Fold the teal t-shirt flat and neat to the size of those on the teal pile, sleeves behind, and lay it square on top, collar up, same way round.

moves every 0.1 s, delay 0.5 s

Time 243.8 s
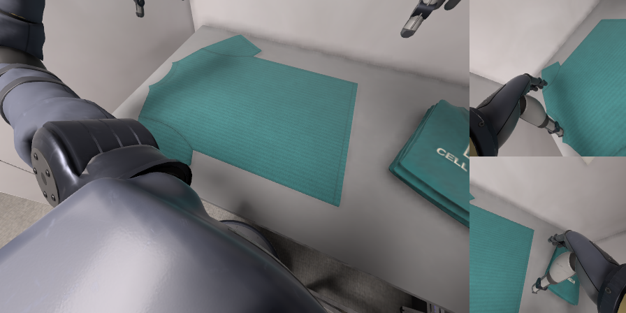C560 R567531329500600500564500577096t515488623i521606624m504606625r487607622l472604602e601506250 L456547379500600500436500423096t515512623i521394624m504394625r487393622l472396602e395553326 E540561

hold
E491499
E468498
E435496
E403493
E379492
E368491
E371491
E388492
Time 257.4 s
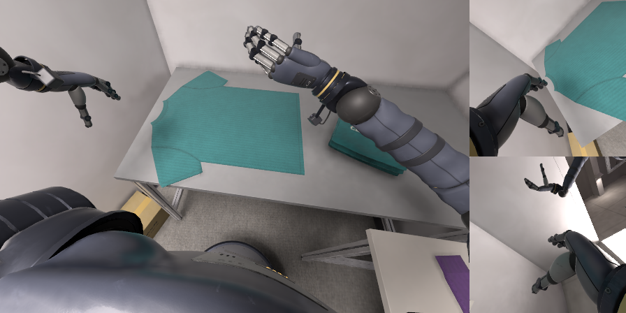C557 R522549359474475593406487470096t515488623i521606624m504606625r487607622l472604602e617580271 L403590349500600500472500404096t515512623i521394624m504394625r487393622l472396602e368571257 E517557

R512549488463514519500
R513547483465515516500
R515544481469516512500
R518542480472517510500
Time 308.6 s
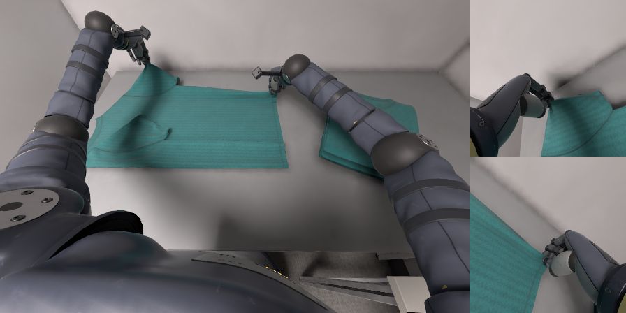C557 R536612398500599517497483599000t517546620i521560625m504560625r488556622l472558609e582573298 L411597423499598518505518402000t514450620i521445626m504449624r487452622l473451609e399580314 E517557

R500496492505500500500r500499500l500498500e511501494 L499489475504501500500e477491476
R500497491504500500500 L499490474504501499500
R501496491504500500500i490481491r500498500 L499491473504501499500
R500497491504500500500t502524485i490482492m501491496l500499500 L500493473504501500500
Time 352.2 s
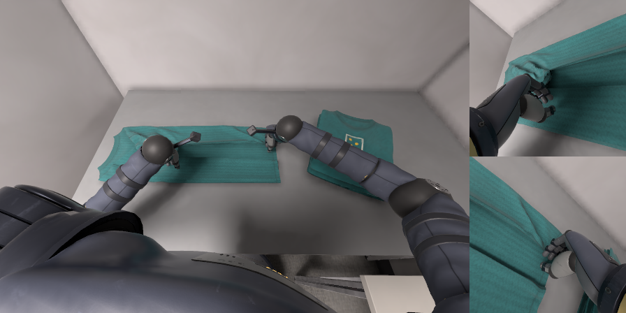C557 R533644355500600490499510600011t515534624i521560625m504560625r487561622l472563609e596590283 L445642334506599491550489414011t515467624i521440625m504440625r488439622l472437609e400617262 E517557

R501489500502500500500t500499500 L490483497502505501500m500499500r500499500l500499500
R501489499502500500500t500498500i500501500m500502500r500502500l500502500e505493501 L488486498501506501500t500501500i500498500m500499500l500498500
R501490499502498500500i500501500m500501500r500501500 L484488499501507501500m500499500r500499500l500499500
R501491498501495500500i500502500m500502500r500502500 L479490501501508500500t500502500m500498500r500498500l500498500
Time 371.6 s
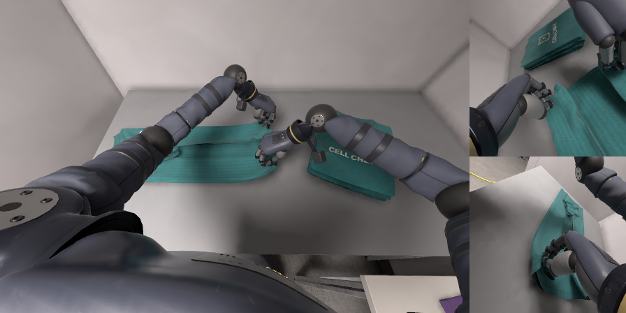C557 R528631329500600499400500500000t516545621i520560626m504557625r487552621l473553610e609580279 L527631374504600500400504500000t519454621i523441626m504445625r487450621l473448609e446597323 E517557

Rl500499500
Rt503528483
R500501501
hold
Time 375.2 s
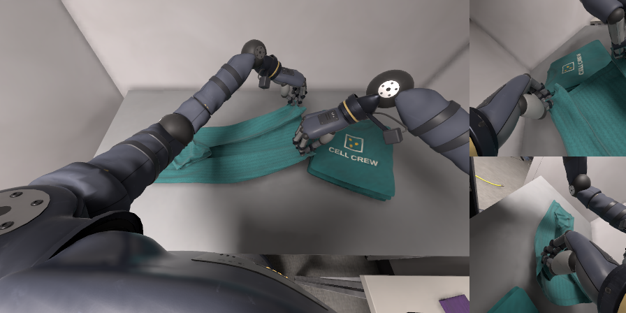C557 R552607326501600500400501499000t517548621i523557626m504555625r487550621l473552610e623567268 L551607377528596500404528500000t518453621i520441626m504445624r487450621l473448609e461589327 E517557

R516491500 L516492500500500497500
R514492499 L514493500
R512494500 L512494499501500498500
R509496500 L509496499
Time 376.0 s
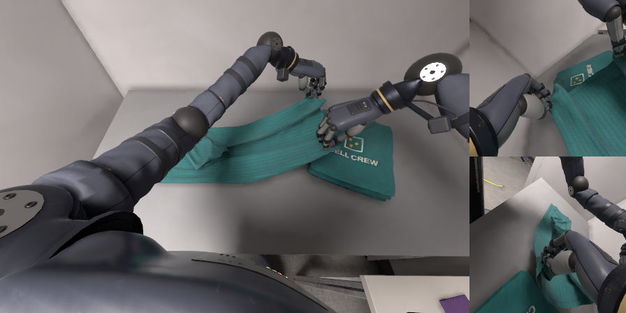C557 R565598326500600500400500499000t517548621i523557626m504555625r487550621l473552610e628563262 L564599377535594500406535499000t518453621i520441626m504445624r487450621l473448609e471583327 E517557

hold
hold
hold
hold
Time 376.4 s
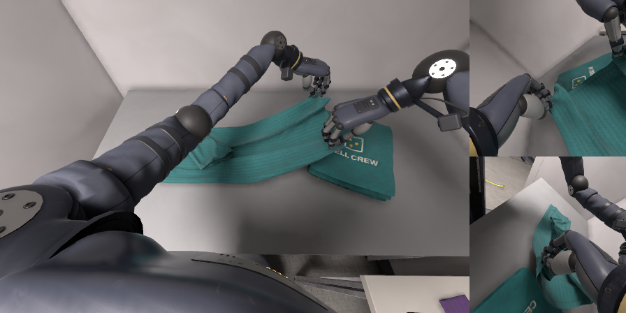C557 R569597326501600500400501499000t517548621i523557626m504555625r487550621l473552610e628562261 L567598377537593501407537500000t518453621i520441626m504445624r487450621l473448609e473582327 E517557

R502498500 L503498500
R505496500 L505496500500500499500
R508494500 L508494499e503493502
R509493500 L509492499500500499500e503490503
R509491500 L508490500500500499500e503488504
R508490500 L508489500e503488503
R506489500 L506489499500500499500e501489504
R504489500500501501500 L504489499500500498500e499492504
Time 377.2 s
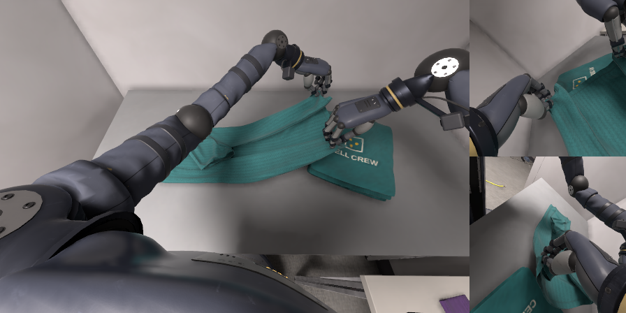C557 R570596326501600500400501499000t517548621i523557626m504555625r487550621l473552610e629562261 L568597378537593501407537500000t518453621i520441626m504445624r487450621l473448609e474581327 E517557

R503490500 L501490500
R501490500 L500489500500500499500
R499490500500500501500r500499500 L499489500
R496490500500500502500 L496490500500500501500
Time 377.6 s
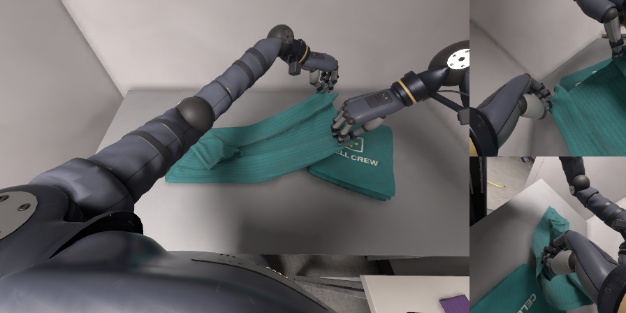C557 R573593326501600500400501499000t517548621i523557626m504555625r487550621l473552610e629560260 L572593378538592500408538499000t518453621i520441626m504445624r487450621l473448609e475576328 E517557

R490490499500500503500 L489490500500500503500
R483490499500501504500 L483490500500500504500
R477491500500501504500e497498506 L478490500500500505500
R474491501500500504500e496497508 L474491500500500505500
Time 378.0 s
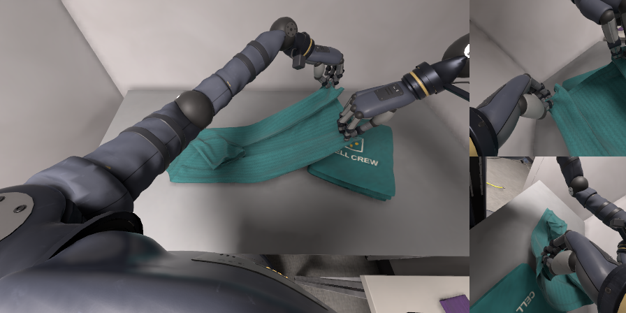C557 R575588326500600500400500500000t517548621i523558626m504555625r487550621l473552610e629558260 L573588377540592500408540500000t518453621i520441626m504445624r487450621l473448609e475573329 E517557

R473492500500500504500e495500509 L473493500500500505500
R474494500500501504500e496502507 L474495500499500505500
R475496500500501505500e496502507 L475495500499500505500
R476496500500501506500 L475495500500500506500
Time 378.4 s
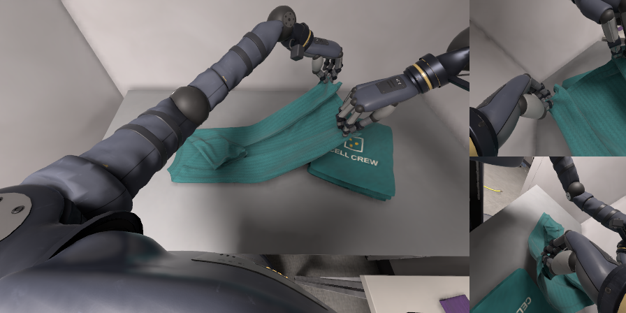C557 R570584326495600500400495501000t517548621i523557626m504555625r487549621l473552610e629558261 L569584377537593501407537499000t518453621i520441626m504445624r487450621l473448609e472572331 E517557

R475496500501501506500 L475496500500501507500
R473497500501502506500 L475496500500501506500
R473497500500502506500 L473496500500500506500
R473497500500501506500 L472497500500500507500
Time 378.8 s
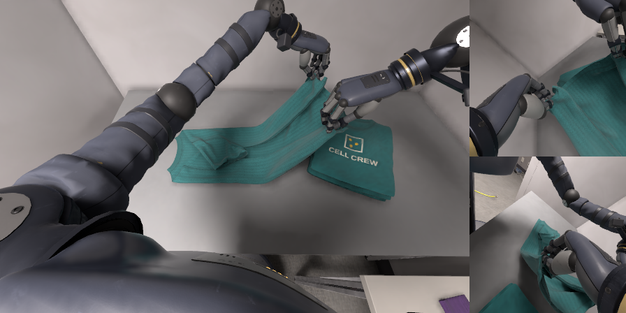C557 R559581326489599500401489501000t517548621i523557626m504555625r487549621l473552610e627558265 L557581377530596500404530499000t518453621i520441626m504445624r487450621l473448609e464571333 E517557

R472498500501501506500 L472498500500500507500
R471498500501501506500e493503509 L472498500500500506500
R470499500500501506500e492503510 L470498500500500506500
R470499500500501506500e491507510 L470498500499500506500
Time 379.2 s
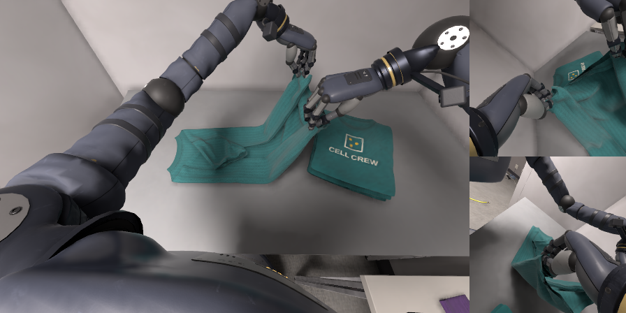C557 R547579326481598501402481503000t517548621i523557626m504555625r487549621l473552610e625560268 L546579377521598500402521500000t518453621i520441626m504445624r487450621l473448609e457570335 E517557

R473499500501501506500e492505509 L473499500499500506500
R477499500501501505500e493505507 L477499500500500505500
R484499500500501503500e494504506 L483499500500500504500
R488500499500501502500e496502504 L489500500t503473484
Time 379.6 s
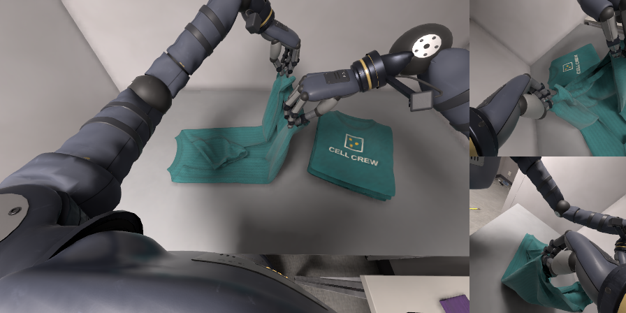C557 R536578326473596502404473505000t517548621i523557626m504555625r487549621l473552610e622562272 L535578377512599501401512499000t518453621i520441626m504445624r487450621l473448609e449568335 E517557

L494500500
R498500500500500501500 L498500500500500501500
hold
hold
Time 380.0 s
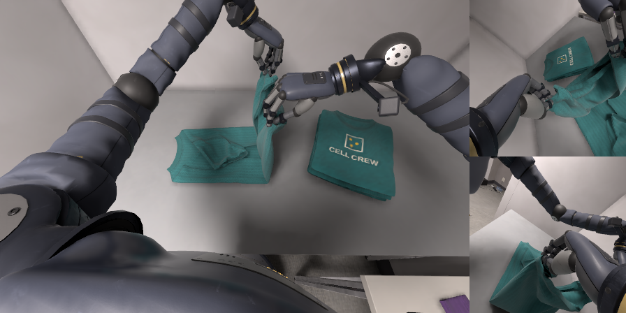C557 R522577326464593502407464506000t517548621i524557626m504555625r487549621l473552610e618564276 L521578377503600500400503499000t518453621i520441626m504445624r487450621l473448609e442567335 E517557

hold
hold
hold
hold
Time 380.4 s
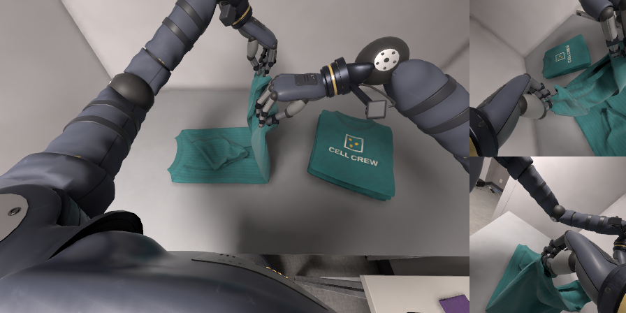C557 R519578326463593503407463507000t517548621i524557626m504555625r487549621l473552610e617565277 L517578377501600500400501499000t518453621i520441626m504445624r487450621l473448609e440567335 E517557

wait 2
R497500500 L496499499
R492500500500500499500 L492500499500500499500
R487500500 L487500500
R483500500500500499500 L483500500500501498500
R479501500500500498500 L480501500500501498500
R477502500500500498500 L476503500500500498500
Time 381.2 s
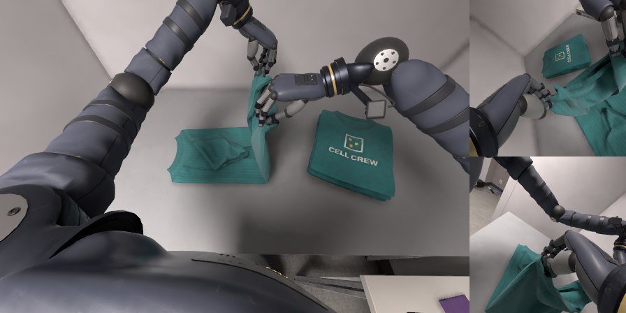C557 R518578326462593503408462507000t517548621i524557626m504555625r487549621l473552610e617565277 L517578377500600500400500499000t518453621i520441626m504445624r487450621l473448609e440567335 E517557

R475504500500500498500 L474503500500500498500e476505494
R474504500500500498500e485493515 L475504500500500497500e476504493
R475504500500500498500 L475505499
R475505501501500498500 L475504499499500498500
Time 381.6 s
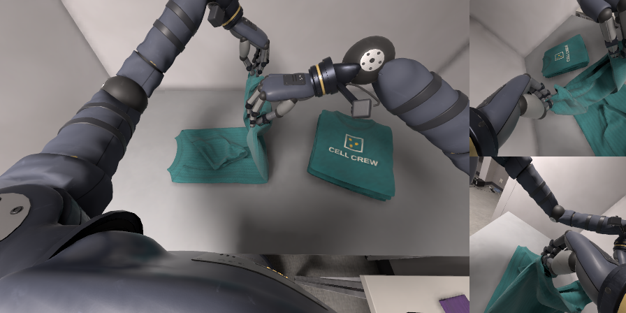C557 R513578326464593502407463507000t517548621i524557626m504555625r487549621l473552610e614564281 L512578377502600500400502500000t518453621i520441626m504445624r487450621l473448609e436568334 E517557

R475506501501500498500 L474505500499500497500
R475507500500500498500 L474507500500501496500
R474510500500500498500 L473510500500501496500
R473513501500499498500 L473513499500500495500
